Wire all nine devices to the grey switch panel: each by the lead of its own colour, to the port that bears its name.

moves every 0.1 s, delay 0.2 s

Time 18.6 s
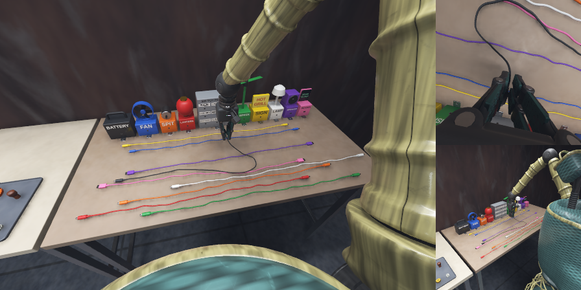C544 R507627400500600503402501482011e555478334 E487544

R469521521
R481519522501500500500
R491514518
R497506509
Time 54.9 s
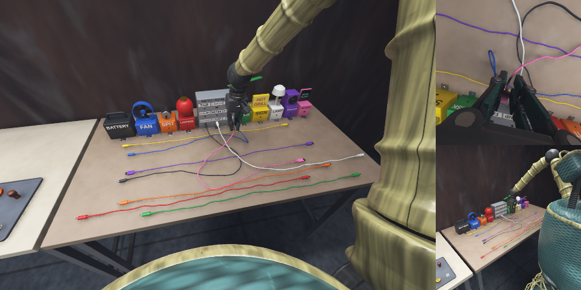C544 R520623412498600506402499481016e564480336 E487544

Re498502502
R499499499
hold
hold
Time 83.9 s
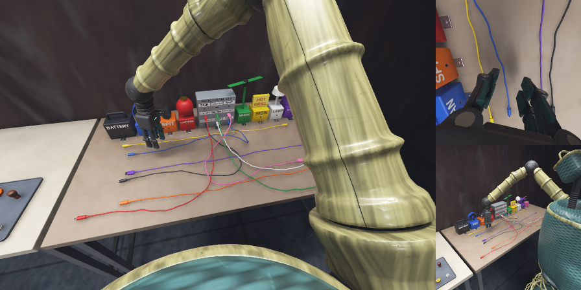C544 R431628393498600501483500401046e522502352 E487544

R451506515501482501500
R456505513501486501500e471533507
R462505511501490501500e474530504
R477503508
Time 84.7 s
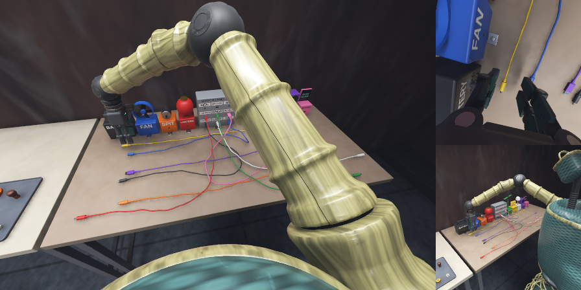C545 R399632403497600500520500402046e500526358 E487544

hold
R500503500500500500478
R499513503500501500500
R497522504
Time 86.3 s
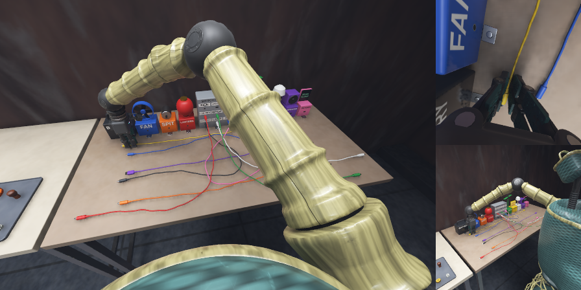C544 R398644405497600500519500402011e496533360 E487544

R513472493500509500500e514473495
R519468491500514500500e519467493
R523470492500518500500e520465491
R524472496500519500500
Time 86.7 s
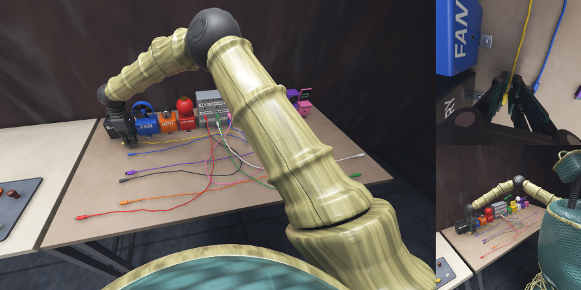C544 R401638403497600500511501401011e500526358 E487544

R525473499499519500500
R526474500499518500500
R527476499499518500500
R530479500500519499500
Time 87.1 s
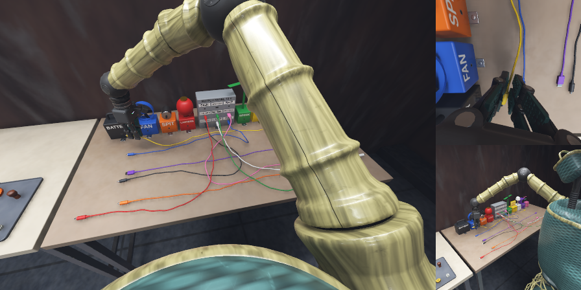C544 R411626401496600501483501401011e508512354 E487544

R531482500500518499500
R533484499500518500500
R535486499500519500500e522478489
R536489499499519499500e521480489
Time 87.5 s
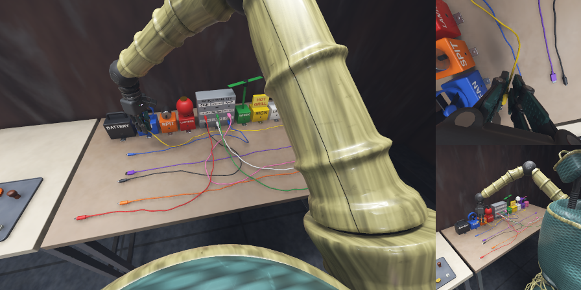C544 R424617401497600502457501410011e516499348 E487544

R536491499499518500500e518481488
R535492499500518500500e517481486
R536493500500518499500e516482487
R537495500500519499500e515484487
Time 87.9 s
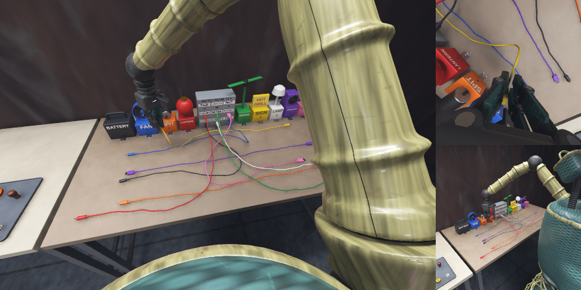C545 R439612400497600503433500426011e525490342 E487544

R537497501500519500500e515485487
R537497501500518500500
R537497500499518499500
R537498501500518499500
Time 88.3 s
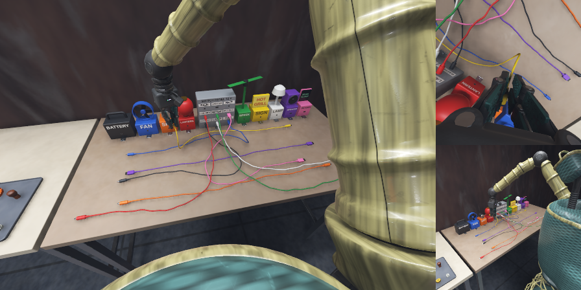C545 R455609400498600504415500447011e533482336 E487544

R538499503500517500500
R541500505500514500500
R543503509500510500500
R542508516e524503507
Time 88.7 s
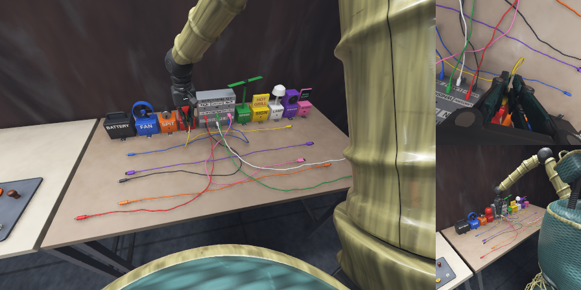C544 R472609401499600504404500472011e539477331 E487544

R535513522e521510515
R519516525500500499500e508514518
R506514521
R499507510
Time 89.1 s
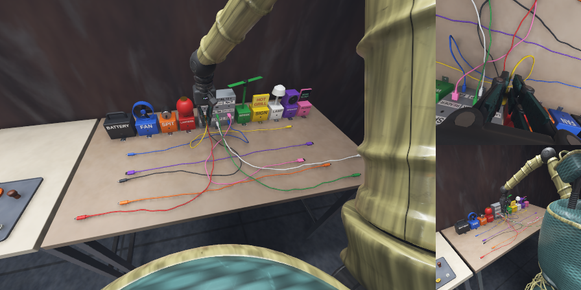C544 R489612407498600504402499481011e548478333 E487544

R499501502
hold
hold
hold
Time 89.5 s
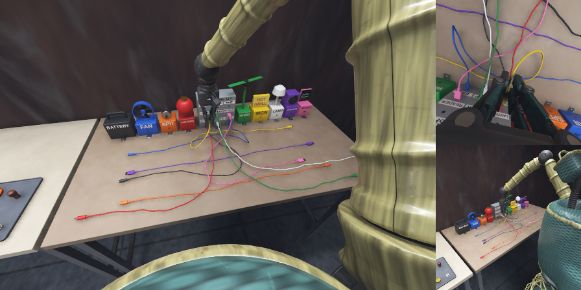C544 R491616413500600504402500481011e548481338 E487544

R493499515
R489499529
R490502529
R494501521
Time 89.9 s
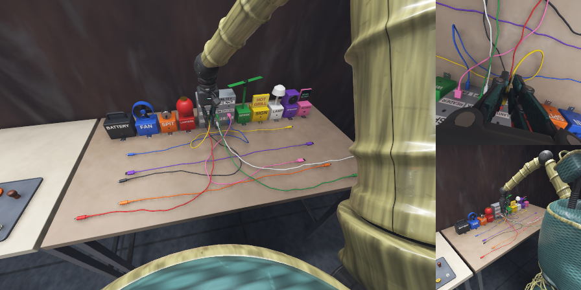C544 R490615415499600504402500481011e547482339 E487544

R497498513
R499499509
R499501508
R498499509
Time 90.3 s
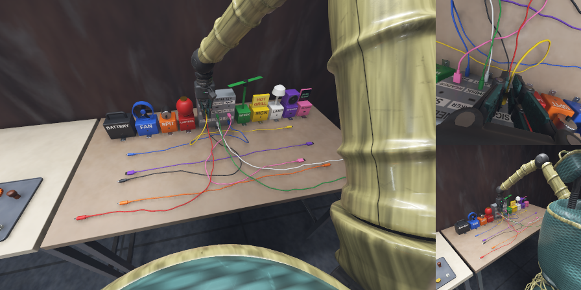C544 R487616425499600504402500481011e544488344 E487544

R498499509
R497500510
R498500508
hold
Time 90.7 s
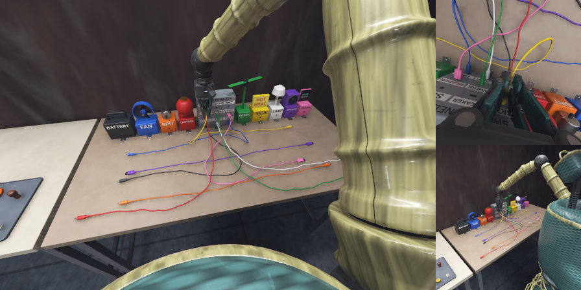C544 R487616428500600503402500481011e544490346 E487544

hold
R499500502
R500500498
R500499497
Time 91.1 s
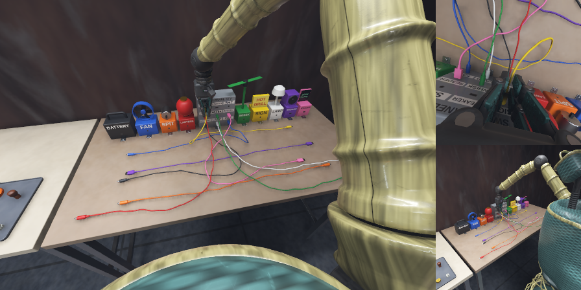C544 R487616428500600502402500481011e543490347 E487544

R500499497
hold
hold
R500499499500500500500
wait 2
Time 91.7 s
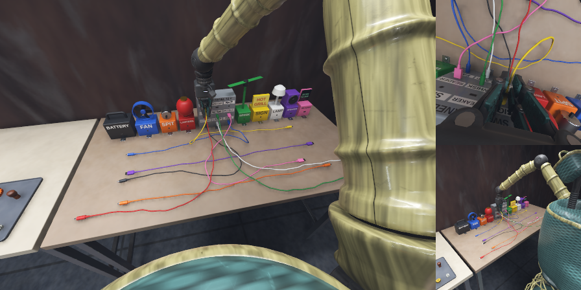C545 R487616428499600504402500481011e544489345 E487544

hold
R500499500
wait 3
R500500499500500500535
R500499499
R500499498
hold
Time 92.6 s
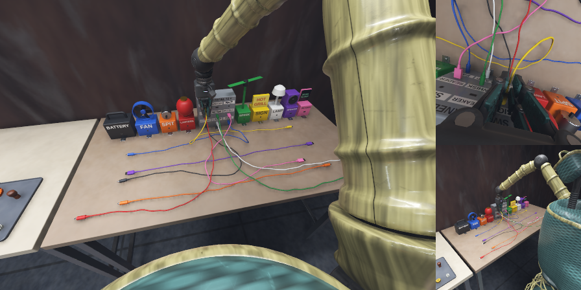C545 R487616428499600504402500481011e544489346 E487544

hold
hold
R500497498
R501489492
R503481483500498500500
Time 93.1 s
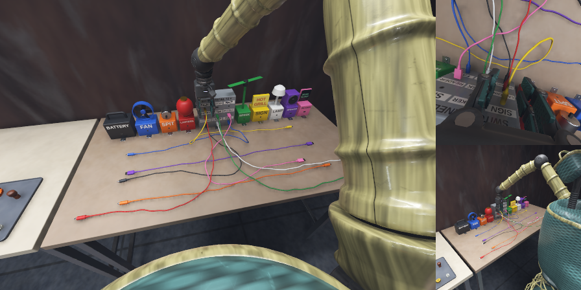C545 R487616427499600504402500481046e544489345 E487544

R505480472500494500500
R506484464500489500500
R504491460500484500500
R499497460500482500500e519488486
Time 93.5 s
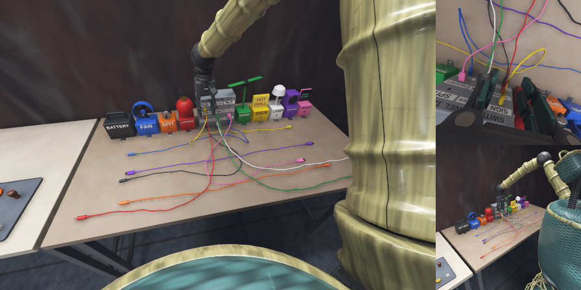C544 R488609420499600504403500477046e547483339 E487544

R492504461499481500500
R487509463499481500500
R481513465500482500500
R478514468500482500500
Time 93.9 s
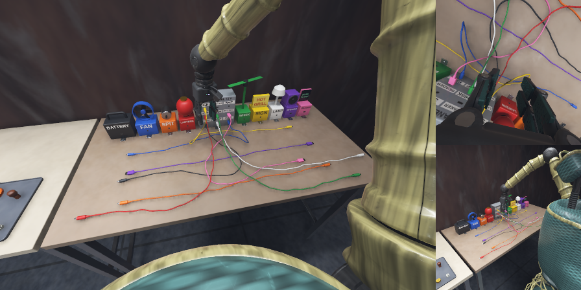C544 R488608403498600504412500452046e554477332 E487544

R475515471500481500500
R472516473499481500500
R469515476499481500500
R467513479500482501500e486511512
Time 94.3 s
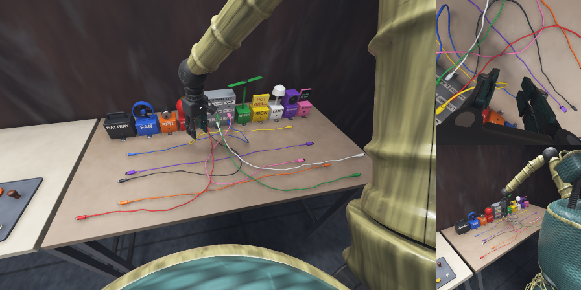C544 R479614389497600504429501430046e551477332 E487544

R465512482500482501500e485512513
R464512484500481501500e482514513
R462511486500481501500e480515514
R461511487500482500500e479516514
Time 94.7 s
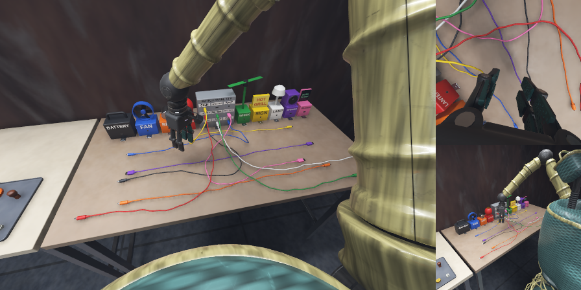C544 R464620380496600503452501413046e544481337 E487544

R461510489500482500500e478517514
R462510490500481501500
R461509490500481501500
R461510489500482501500
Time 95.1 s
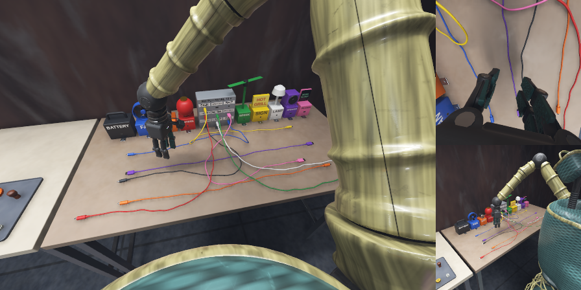C544 R447625374496600502478501402046e534488343 E487544

R461510489500481501500
R462509490500482501500
R464509491500486501500
R468508491500491501500e479517506
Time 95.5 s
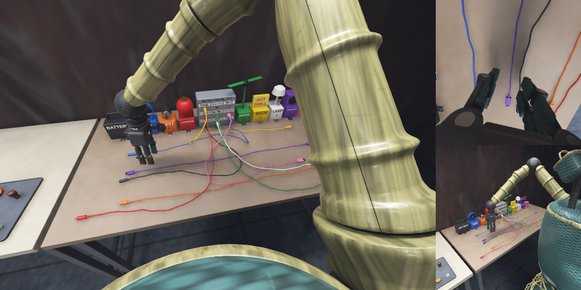C544 R430629370495600500507500400046e524496348 E487544

R482504495500495501500
hold
hold
hold
